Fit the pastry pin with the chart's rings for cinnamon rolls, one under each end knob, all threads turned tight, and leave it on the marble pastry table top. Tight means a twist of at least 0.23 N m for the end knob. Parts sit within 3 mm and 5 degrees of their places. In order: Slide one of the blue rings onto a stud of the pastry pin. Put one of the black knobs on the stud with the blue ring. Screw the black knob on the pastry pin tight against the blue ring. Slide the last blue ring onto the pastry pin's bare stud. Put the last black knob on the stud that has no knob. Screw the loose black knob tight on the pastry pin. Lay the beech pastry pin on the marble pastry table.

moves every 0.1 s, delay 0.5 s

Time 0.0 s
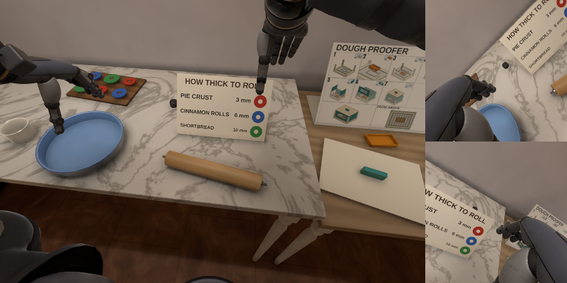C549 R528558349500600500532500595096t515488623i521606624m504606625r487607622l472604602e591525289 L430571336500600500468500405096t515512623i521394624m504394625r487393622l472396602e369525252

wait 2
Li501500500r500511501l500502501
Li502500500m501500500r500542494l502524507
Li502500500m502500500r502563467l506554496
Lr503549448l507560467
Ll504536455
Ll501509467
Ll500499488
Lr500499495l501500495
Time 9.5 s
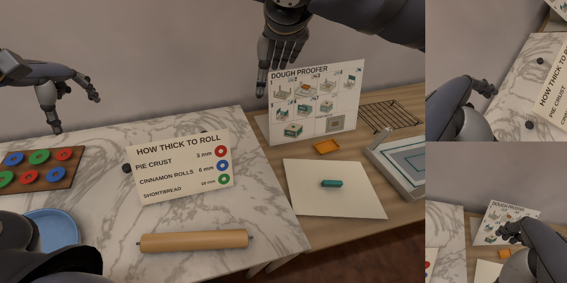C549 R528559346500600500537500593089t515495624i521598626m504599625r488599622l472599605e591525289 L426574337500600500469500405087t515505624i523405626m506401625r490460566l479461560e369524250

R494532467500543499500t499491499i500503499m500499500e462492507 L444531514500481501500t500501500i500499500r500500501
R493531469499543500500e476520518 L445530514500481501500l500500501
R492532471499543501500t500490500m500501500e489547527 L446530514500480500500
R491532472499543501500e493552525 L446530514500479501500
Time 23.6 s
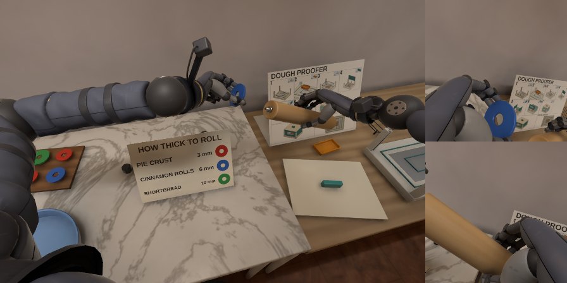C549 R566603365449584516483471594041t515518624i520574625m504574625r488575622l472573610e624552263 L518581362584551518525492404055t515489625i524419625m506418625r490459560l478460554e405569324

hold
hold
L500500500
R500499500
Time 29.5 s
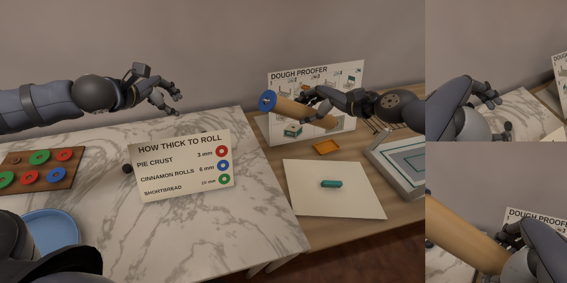C549 R566603368449584516490475596042t514518624i522574625m504574625r487575621l473573609e622544267 L472593365556582513502515401042t515482624i524424626m507424626r490460566l479461560e376555296

L453536495500510516500
L457541493499509515500
L464546490498508514500
L473550486498507513500
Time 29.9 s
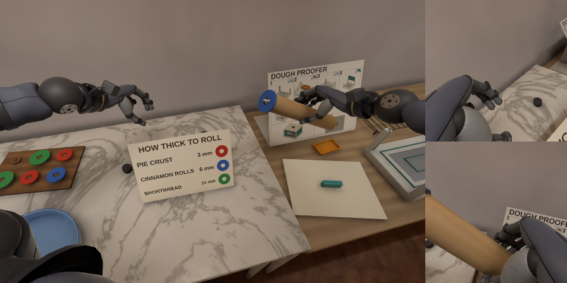C549 R566603368449584516490475596042t514518624i522574625m504574625r487575621l473573609e622544267 L448604366537593508483515403043t515482624i524424626m507424626r490460566l479461560e370549283

L486549485498504511500
L496543486498502508500
L502531490499500505500
L502519494500500504500
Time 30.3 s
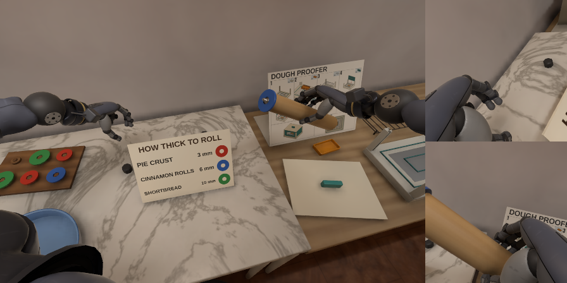C549 R566603368449585516490475596042t515518624i522574625m504574625r487575621l473573609e622544267 L427620364516599504467509406043t515482624i524424626m507424626r490460566l479461560e368546278

L502508498500500502500
L500502499
hold
hold
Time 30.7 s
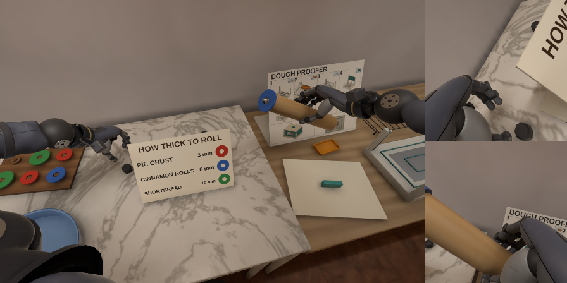C549 R566603368449585516490475596042t515518624i522574625m504574625r487575621l473573609e622544267 L422640358503600500461501408043t515482624i524424626m507424626r490460566l479461560e369549281

L500502499
L500505498
L500511496
L500516495
L500521496
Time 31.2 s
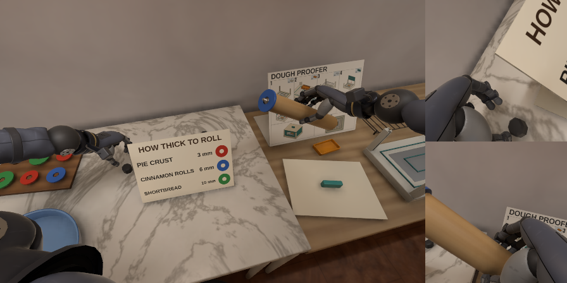C549 R566603368449585516490475596042t515518624i522574625m504574625r487575621l473573609e622544267 L422644357500600500461500408043t515482624i524424626m507424626r490460566l479461560e370551283

L500522498
L500520499
L500516499
L500511499
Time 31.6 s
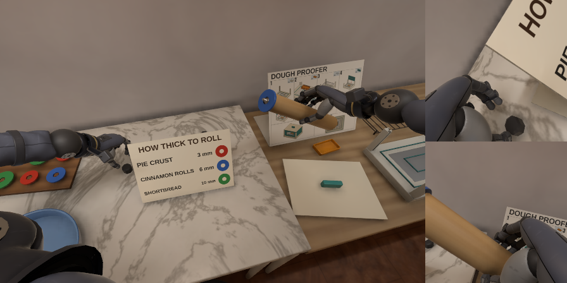C549 R566603368449585516490475596042t515518624i522574625m504574625r487575621l473573609e622544267 L422647356500600500461500408043t515482624i524424626m507424626r490460566l479461560e370552284

L500507499t500495500i500505500m500505500
Lt500494500i500506500
Lt500494500i500506500m500506500
L500499500500501500500t500495500i500505500m500505500
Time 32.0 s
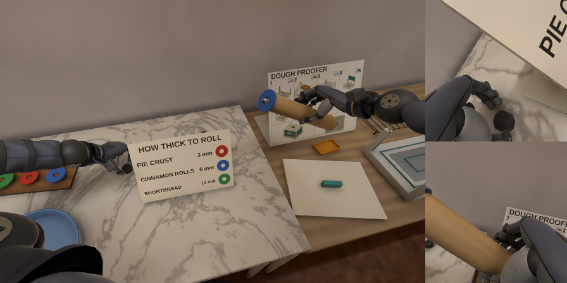C549 R566603368449585516490475596042t515518624i522574625m504574625r487575621l473573609e622544267 L422656356500600500461500408043t515482624i524424626m507424626r490460566l479461560e372555287

Lt500496499i500503499m500503499
Lt500487497i499507498m500506498r500500498l500500498
Lt501480494i499510497m499509496r500500497l501500497
Lt501482495i499508498r500500497
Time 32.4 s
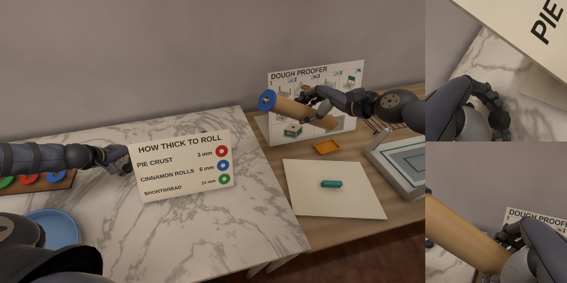C549 R566603368449585516490475596042t515518624i522574625m504574625r487575621l473573609e622544267 L422659356500600500461500408033t515477625i524429626m507429626r490460566l479461560e372557289

L499494499t500489498i499506499m500507498r500500497l501499497
L500487501500499500500t500490498i499505499r500500497
L501478507501496499500t500491498m500506498r500500497l500500498
L502470515501493497500t500492498i500503499m500505499r500500497l500500498
